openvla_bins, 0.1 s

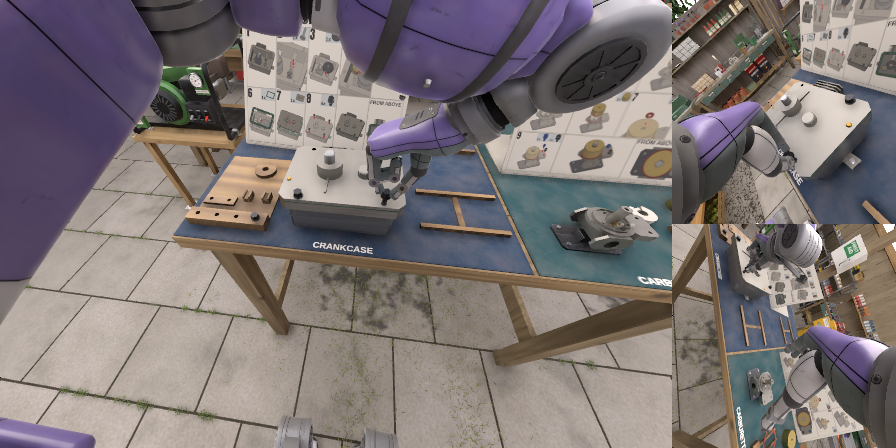R 413 -14 157, 35 40 85, -54 -65 53, 96, tips 15 -12 123, 21 106 124, 4 106 125, -13 107 122. L 78 -54 348, -5 63 77, 92 34 -22, 2, tips 15 -34 124, 16 -56 125, 6 -45 62, -10 -43 55. Base. Camera 355, 0 -63 -77

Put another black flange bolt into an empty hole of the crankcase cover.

128 128 128 128 128 128 255 128 128 128 128 128 128 128 128 128 128 128 128 128 129 129 128 128 128 0 128 128 128 128 128 128 128 128 128 128 128 128 128 128 128
